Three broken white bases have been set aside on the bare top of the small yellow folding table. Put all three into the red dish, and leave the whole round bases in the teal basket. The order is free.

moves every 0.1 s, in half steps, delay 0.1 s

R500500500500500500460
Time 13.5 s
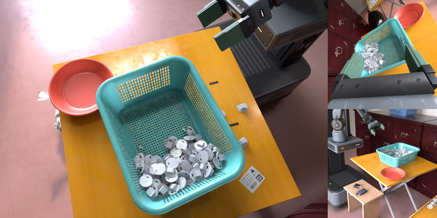C567 R524601336418544462477536591094e585516407

R508512499504498496460
R519530493511496491460
R533552488519494487463
R541566487523492482500
R547574486526492480500
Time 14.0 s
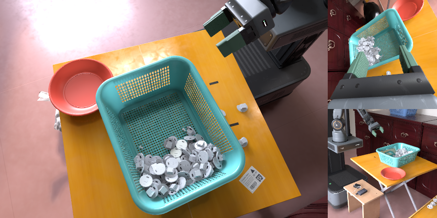C567 R529609334423553464477529593066e584516404

R549576486526490480500
R553580484528490480500
R553582484528490478500
R558582480526490480500
R560580476521490482500
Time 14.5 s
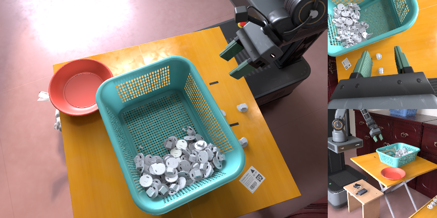C567 R542629330437573474472510596052e583521389

R562576471517490485500
R563574467515492487500
R559564468511494491500
R548550474506496494500
R529530484502496496500
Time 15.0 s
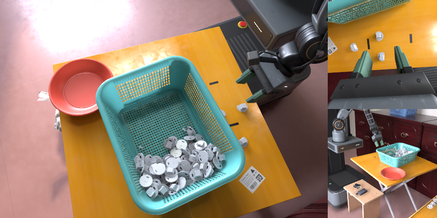C567 R558648322447582481466500594052e586530372

R513512493
R502502498
R500500500500500500500
hold
R496514500
R494538498500502500500
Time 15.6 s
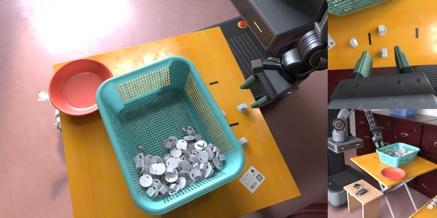C567 R561651321448583481465500594052e588533368

R492554495500504500500
R492556495500506500460
R492546495500504500460
R496532498500502500460
R500516500
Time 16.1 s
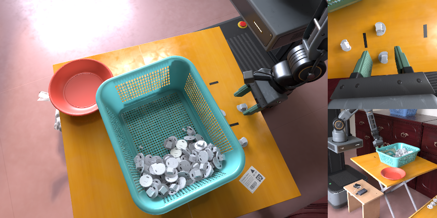C567 R559663320447583483468500595052e587542359

hold
R500500500500498500460
R500500500500500500465
hold
R500500500500500500500
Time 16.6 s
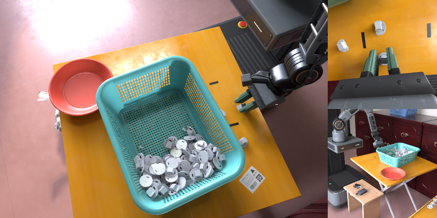C567 R559665320447583482468500595017e587544358

hold
hold
R493470510500498500500
R484442521500496500500
R465426537500494500500
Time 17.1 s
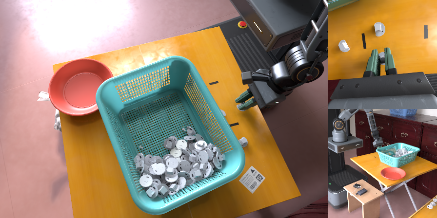C567 R558661321447583482467500594014e586542359

R446430552500494500500
R433436563500492500500
R429444567500492500500
R425450568502494500500
R422454570502494500500
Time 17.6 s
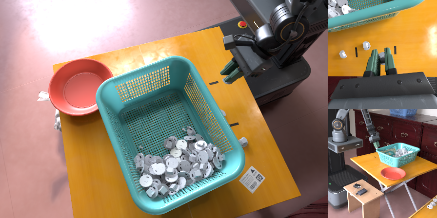C567 R543644335449583478461500592014e579527378

R418462570502494500500
R413468566502494500500
R407476559502494500500
R402482551502494500500
R395492536502494500500
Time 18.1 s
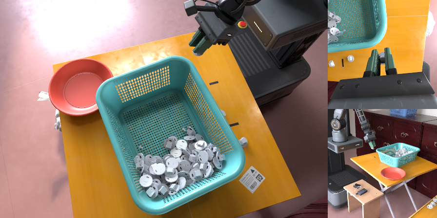C567 R518635353451584476455499589014e570520397

R390500522502494500500
R387512505502492500500
R388518491502490498500
R389524484500490498500
R389524478498490500500
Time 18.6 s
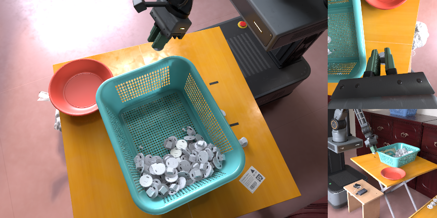C567 R492637355454585474448498586014e557525396

R390528472498490500500
R392530468498488500500
R394532464498488500500
R397534462496488502500
R399540456496488502500
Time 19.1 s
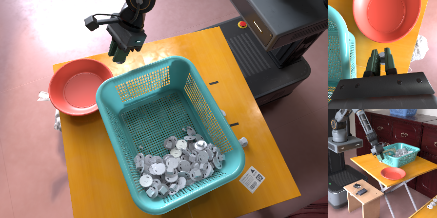C567 R464646348458585469440499580014e538540392

R403542453496488504500
R421540454498488504500
R441534459498490504500
R468520473
R489508485498498502500
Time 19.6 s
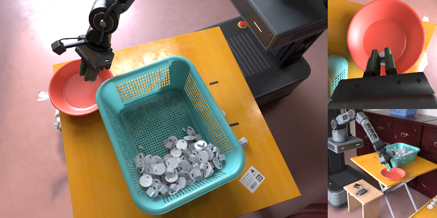C567 R443655339459584463432500574014e525561387

hold
hold
hold
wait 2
R500500498
hold
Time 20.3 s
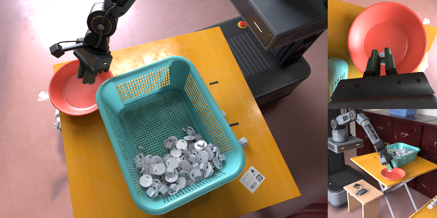C567 R443656338459583462432500574014e524563387

hold
hold
R502518498
R502534498
R502540496
R502532498
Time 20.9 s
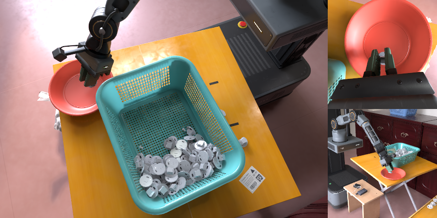C567 R443661337459583462432500573014e523567386

R502520498
R500512500500500500516
hold
hold
hold
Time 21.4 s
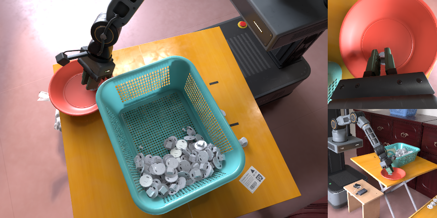C567 R443664337459583462432500573018e523569385

hold
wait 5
R500500502
hold
hold
hold
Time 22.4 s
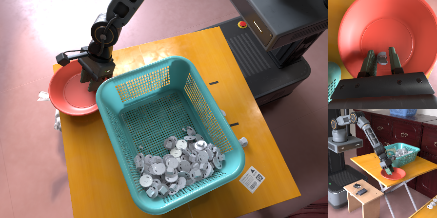C567 R443664337459583462432500573030e522569385

R507470509
R517440519498502498500
R530416530
R545414536498504498522
R562412529
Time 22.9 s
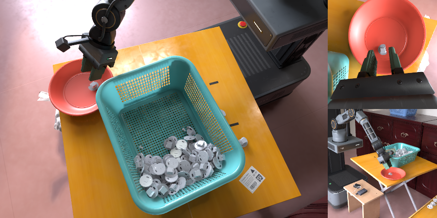C567 R448652342459583462433501574030e526558388

R575418518498502500500
R586430505
R595438495498502502500
R602452484
R606464476500500502500
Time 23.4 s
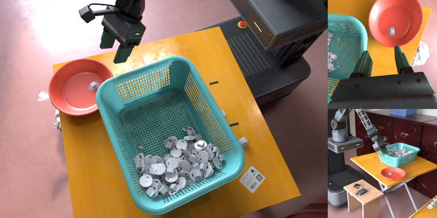C567 R469632344457582461435502576052e542536393

R607478470
R609486466500500502500
R609494462
R607498460
R605500460498498500500
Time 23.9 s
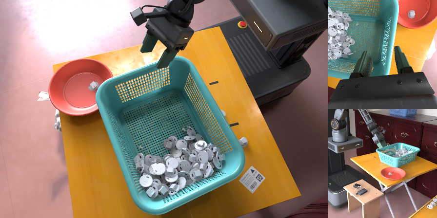C567 R497628336456581461435501576052e560525393

R605500460
R606504458
R604508456500500500500
R602514454
R598520449
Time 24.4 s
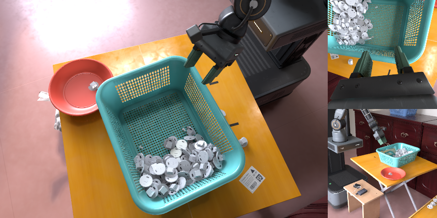C567 R524629325455580460434501575052e572522390

R592530445502500500500
R589538443502500498500
R581546438502500498500
R571554433502500498500
R560564428
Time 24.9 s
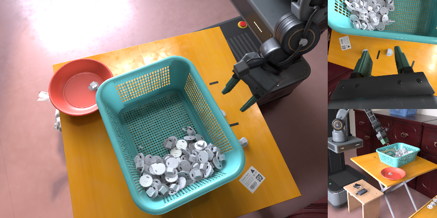C567 R547638310456581462435500576052e579527378

R551566430502502498500
R541560439
R532546452
R516526473
R505508490
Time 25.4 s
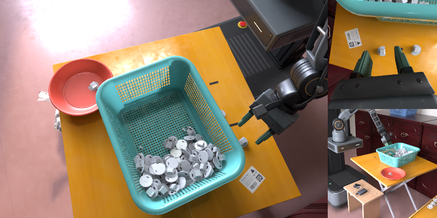C567 R559653295456582464436499577052e584541360

R500500498
hold
R498502500
R492518495
R487536491
R485546489
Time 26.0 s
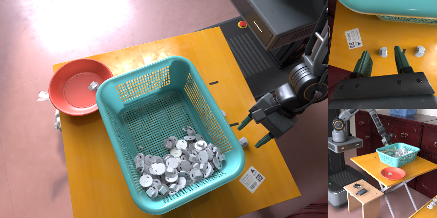C567 R558656293456582463435500576052e584543358

R487542489498500500460
R493532491498500500460
R496520498500500500460
R500508500500500500460
R500500500500500500464
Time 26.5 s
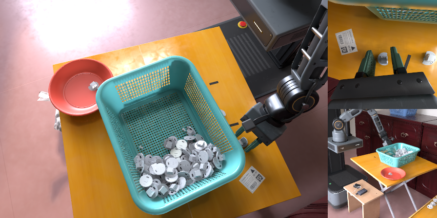C567 R556665291456582463436500577032e582551353

hold
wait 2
R500500500
hold
hold
R497472512500502500500
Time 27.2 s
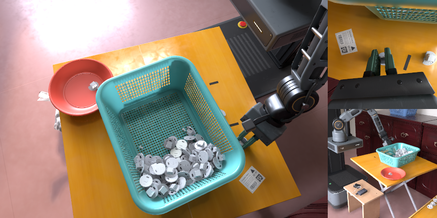C567 R556664291456582463436500577014e582551353

R492442527502504500500
R482424549502506498500
R471424566504508496500
R460426577504510496500
R456430583504510498500
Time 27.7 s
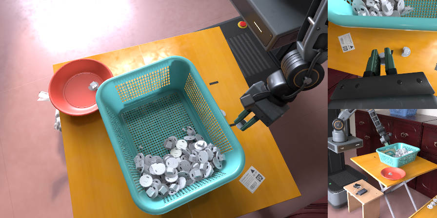C567 R551649302456583466439500579014e581538363

R450436582504510500500
R446438582502510500500
R440444582502512498500
R432450581502512498500
R424458578502512500500
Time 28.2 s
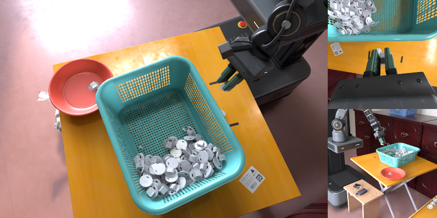C567 R535631325454584472447499585014e577522388

R420466576500510500500
R414472572500512500500
R407480565500512502500
R400490555502512502500
R394498544502512502500
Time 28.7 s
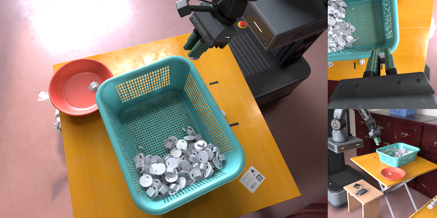C567 R512625343451584477456499590014e572519398

R389508534500512500500
R388516526500510500500
R388524520500510502500
R389530514500510502500
R389536510500508502500
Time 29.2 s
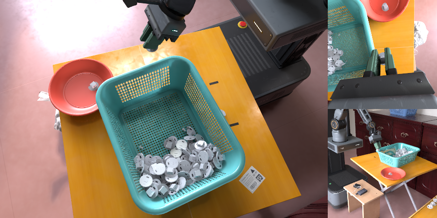C567 R484630349449584481465499594014e556526394

R389540506500508502500
R392544502500508502500
R392546498498508502500
R394550494498510504500
R397554488500510504500
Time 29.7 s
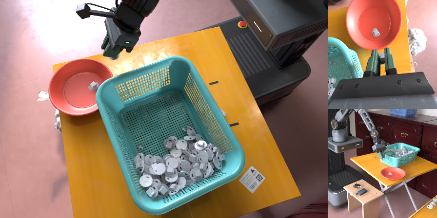C567 R459640350447583484471500596014e541539389

R401558478500508504500
R406558473500508502500
R422550472498508502500
R442540476498506502500
R469522486
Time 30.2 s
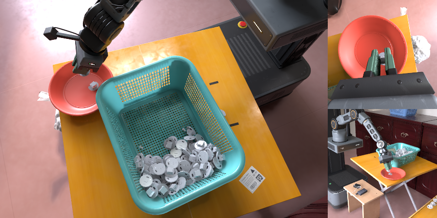C567 R436653344445582488478500598014e526562384

hold
R500500498500500502500
hold
R500502498
R500504498
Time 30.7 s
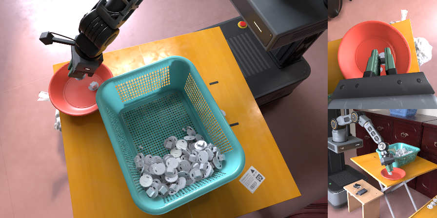C567 R434655343444582488479500598014e524568383

R496518500
R494532500
R494538500
R496532500
R498520500
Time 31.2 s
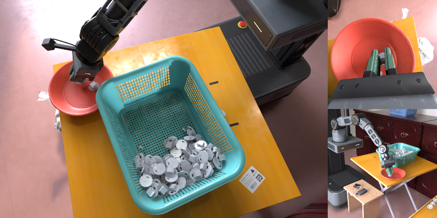C567 R433662343444582488479500598014e523573382

R500512500500500500516
R500504500
hold
hold
R500502500
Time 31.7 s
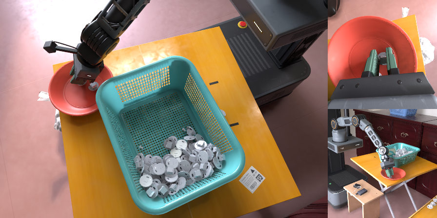C567 R433664343444582488479500598028e522575382

hold
hold
hold
R510470505
R525442512
R547420520500498500500
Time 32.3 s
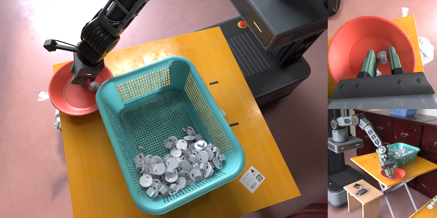C567 R434660343444582488479500598030e523573382

R564424523502498498522
R579424520500496500500
R589430515500496498500
R596436505
R598442497500498498500
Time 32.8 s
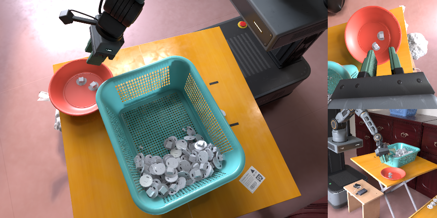C567 R452641348444582486476500597032e534547387

R603452490500496498500
R607460486500496498500
R610470480502496498500
R610478478502494496500
R612486476
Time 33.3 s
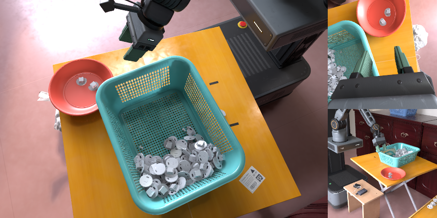C567 R482629344446583485472500596052e556528390

R612492474500494498500
R613498470500494498500
R611502470500494498500
R611508468500494498500
R611514468500494498500
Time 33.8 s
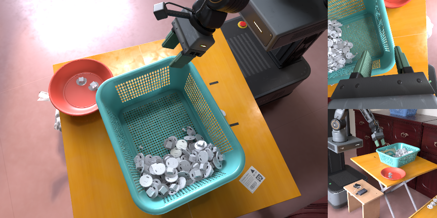C567 R508628338447583482468500595052e567523391

R607524466500494498500
R603532464500494500500
R596544457500494500500
R586556452500494500500
R565570443
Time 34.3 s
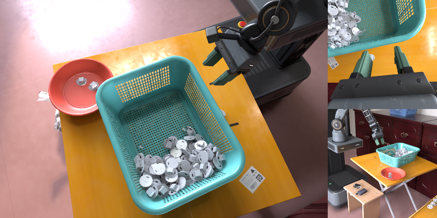C567 R537637327448583479463500593052e577525381

R549578440500498500500
R530574444
R519558457500500502500
R508534475
hold
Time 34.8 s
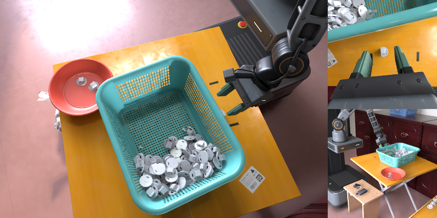C567 R545653315448583479462499593052e579536366

hold
hold
R492518497
R484538495
R482548495500498500500
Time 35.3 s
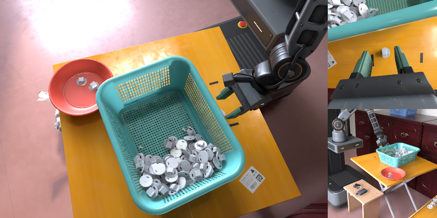C567 R543657314448583479462499593052e577540362

R484542497498498500460
R490530497498500500460
R496520500500500500460
R500508500500500500460
R500502500500500500461
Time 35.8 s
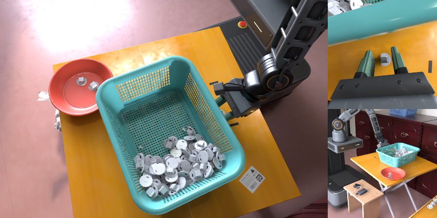C567 R541664313448582479462500592035e575546358

hold
R500500500
hold
hold
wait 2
R503472510500498500500
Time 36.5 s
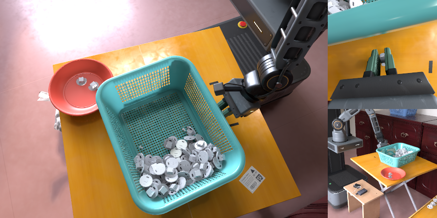C567 R541664313448582478462500592013e575546358

R502444522500496500500
R499422542500494498500
R491420560502492498500
R481418569500490500500
R471422570498488500500
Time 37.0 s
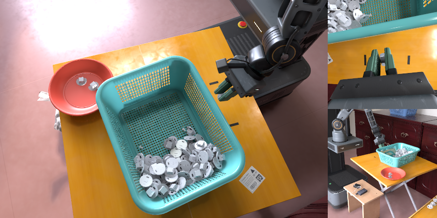C567 R540648323450583476457500590013e576533370

R459424567496488502500
R449428564496488502500
R435436559498490504500
R424446552498490504500
R410460543498490502500
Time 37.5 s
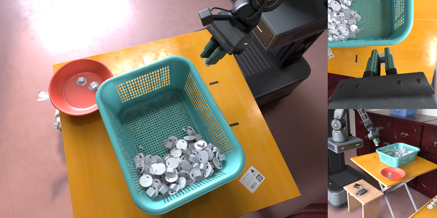C567 R527630339451581468448502585013e576520395

R401474535500492502500
R396488526502492500500
R392500518504492500500
R391512508504492500500
R392520500504492500500
